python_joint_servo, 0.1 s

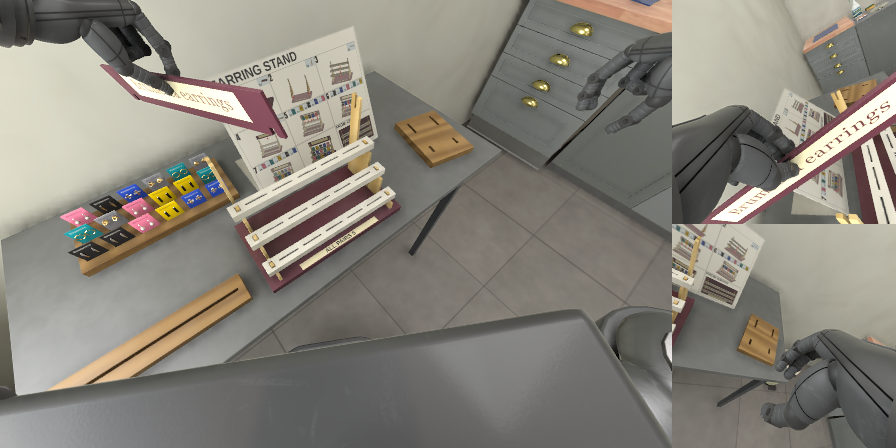R joints 74 105 -41 126 98 -80 25, 359 -400 1093, 0 0 -100, 100 0 0, 36, tips 13 15 104, 20 63 105, 5 63 105, -9 34 56, -18 32 50. L joints 82 61 -45 122 91 -75 32, 455 153 1125, 10 -28 -96, -82 53 -24, 0, tips 13 -33 104, 21 -43 105, 6 -44 105, -8 -34 49, -17 -32 45. Torso joints 644. Base. Camera 119 -10 1298, 51 -7 -86, -14 -99 0
right.servo_j([1.292, 1.838, -0.718, 2.198, 1.714, -1.397, 0.445])
right.gripper.move(0.036)
right.move_thumb(0.013, 0.015, 0.104)
right.move_index(0.020, 0.063, 0.105)
right.move_middle(0.005, 0.063, 0.105)
right.move_ring(-0.009, 0.034, 0.056)
right.move_little(-0.018, 0.032, 0.050)
left.servo_j([1.428, 1.059, -0.789, 2.129, 1.583, -1.303, 0.551])
left.gripper.move(0.000)
left.move_thumb(0.013, -0.033, 0.104)
left.move_index(0.021, -0.043, 0.105)
left.move_middle(0.006, -0.044, 0.105)
left.move_ring(-0.008, -0.034, 0.049)
left.move_little(-0.017, -0.032, 0.045)
torso.move(0.644)
base.move(0.000, 0.000, 0.000)

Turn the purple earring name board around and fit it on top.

right.servo_j([1.292, 1.839, -0.719, 2.198, 1.716, -1.395, 0.444])
right.move_thumb(0.013, 0.014, 0.104)
right.move_index(0.020, 0.064, 0.105)
right.move_ring(-0.008, 0.034, 0.055)
right.move_little(-0.017, 0.032, 0.049)
left.servo_j([1.646, 0.930, -1.010, 2.101, 1.430, -1.418, 0.858])
left.move_thumb(0.016, -0.060, 0.089)
left.move_index(0.016, -0.029, 0.098)
left.move_middle(0.004, -0.030, 0.097)
left.move_little(-0.016, -0.032, 0.045)
